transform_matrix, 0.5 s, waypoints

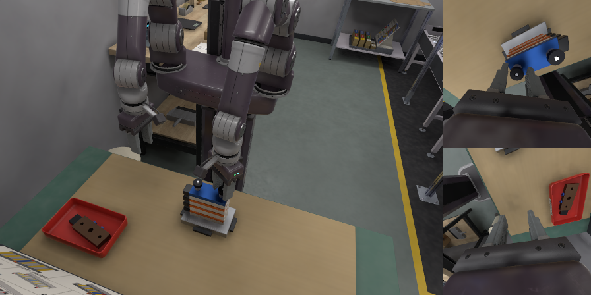R 399 -109 228, -1 -1 -100, 99 -12 -1, 44. L 425 153 167, 1 0 -100, -59 -81 -1, 38. Base. Camera 926 283 784, -72 -21 -66, -32 94 6
right matrix: 0.121 0.993 -0.007 0.399 0.993 -0.121 -0.005 -0.109 -0.006 -0.006 -1.000 0.228; gripper: 0.044
left matrix: 0.808 -0.589 0.008 0.425 -0.589 -0.808 0.001 0.153 0.007 -0.005 -1.000 0.167; gripper: 0.038
base: 0.000 0.000 0.000

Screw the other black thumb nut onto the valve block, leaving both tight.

right matrix: 0.121 0.993 -0.007 0.399 0.993 -0.121 -0.006 -0.108 -0.007 -0.006 -1.000 0.227
left matrix: 0.938 -0.347 0.007 0.425 -0.347 -0.938 0.000 0.153 0.006 -0.002 -1.000 0.167; gripper: 0.000
base: 0.001 0.000 0.000
